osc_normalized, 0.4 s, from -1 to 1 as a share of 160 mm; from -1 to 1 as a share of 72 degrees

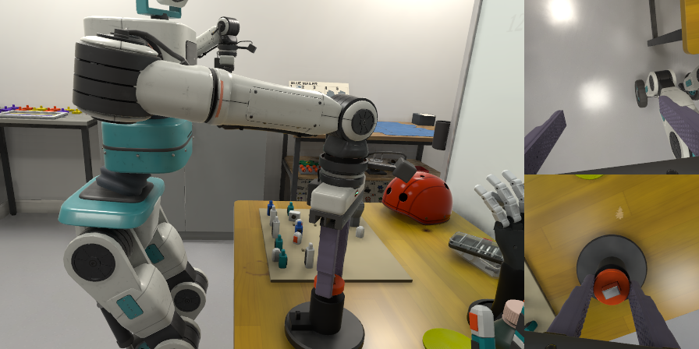R 417 -459 102, 0 0 -100, -50 -87 0, 47. L 220 381 275, 0 0 -100, 0 -100 0, 128. Base. Camera 265 -973 432, 7 95 -29, 100 -5 5

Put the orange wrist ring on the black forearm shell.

[0.000, 0.000, -0.062, 0.000, 0.000, 0.000, 0.42, 0.000, 0.000, 0.000, 0.000, 0.000, 0.000, -1.00, 0.000, 0.000, 0.000]
